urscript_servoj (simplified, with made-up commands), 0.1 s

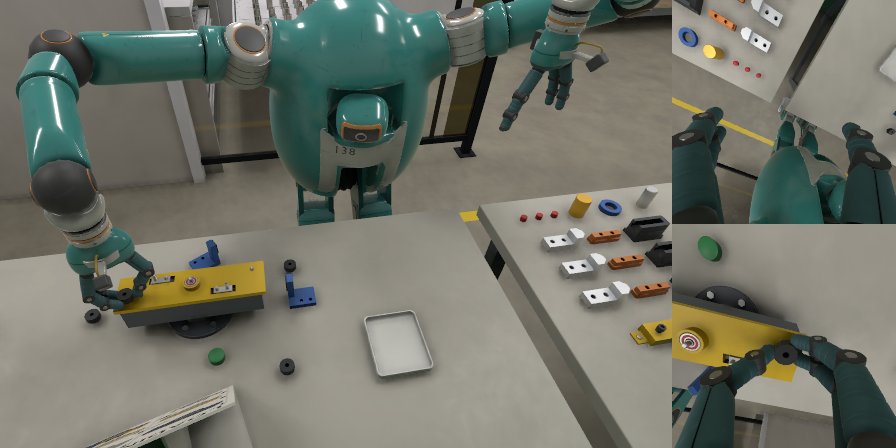R joints 73 95 -68 94 -79 80 -91, 434 -483 952, 0 1 -100, 29 -96 -1, 16, tips 0 -17 145, 12 15 145, -12 17 146. L joints 110 95 -60 128 -55 102 -1, 300 270 1152, 1 0 -100, 42 -91 1, 126, tips 0 75 145, 12 -74 147, -12 -74 147. Torso joints 470. Base. Camera 919 -227 1548, -70 15 -70, 19 98 2
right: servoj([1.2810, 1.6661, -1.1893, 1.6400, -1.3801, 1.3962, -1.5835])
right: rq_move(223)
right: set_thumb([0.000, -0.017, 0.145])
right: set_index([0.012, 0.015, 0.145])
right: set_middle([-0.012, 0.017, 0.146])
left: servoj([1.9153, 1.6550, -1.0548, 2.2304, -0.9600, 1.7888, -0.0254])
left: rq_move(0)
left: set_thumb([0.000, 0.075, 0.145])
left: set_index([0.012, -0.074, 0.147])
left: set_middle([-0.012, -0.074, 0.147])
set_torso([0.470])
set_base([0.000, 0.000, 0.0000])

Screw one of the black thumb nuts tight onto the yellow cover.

right: servoj([1.2756, 1.6628, -1.1862, 1.6365, -1.3806, 1.3933, -1.0908])
right: rq_move(254)
right: set_thumb([0.000, -0.002, 0.139])
right: set_index([0.012, 0.004, 0.142])
right: set_middle([-0.012, 0.006, 0.142])
left: servoj([1.9168, 1.6540, -1.0543, 2.2297, -0.9597, 1.7897, -0.0243])
set_base([0.000, 0.000, 0.0002])
